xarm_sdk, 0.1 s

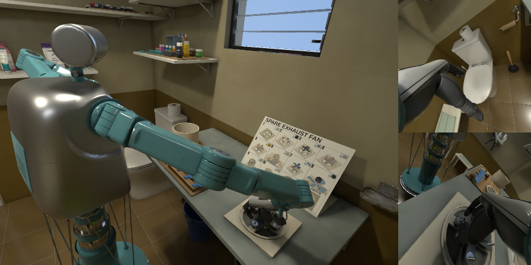R 353 -587 32, 0 0 -100, 14 99 0, 13, tips 17 27 107, 17 66 109, 6 44 65. L 366 446 157, 0 0 -100, -91 -42 0, 96, tips 15 12 123, 21 -106 124, 4 -106 125. Base. Camera -194 -767 627, 69 59 -42, 66 -75 4
right.set_servo_cartesian([353.0, -586.8, 31.9, -180.0, -0.2, 171.7])
right.set_gripper_position(117)
right.move_thumb(17.0, 26.7, 107.1)
right.move_index(17.4, 65.8, 108.6)
right.move_middle(6.3, 44.0, 65.3)
left.set_servo_cartesian([365.7, 446.1, 156.6, -180.0, -0.2, -64.9])
left.set_gripper_position(850)
left.move_thumb(15.2, 11.9, 123.1)
left.move_index(21.2, -105.6, 124.3)
left.move_middle(4.1, -106.2, 125.3)
base.move(0.0, 0.0, 0.0)

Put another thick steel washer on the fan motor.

right.set_servo_cartesian([356.9, -567.9, 58.2, -180.0, -0.2, 169.9])
right.set_gripper_position(147)
right.move_thumb(16.9, 24.5, 106.1)
right.move_index(16.6, 69.6, 107.7)
right.move_middle(6.3, 43.6, 71.9)
left.set_servo_cartesian([365.5, 446.2, 156.7, -180.0, -0.2, -64.9])
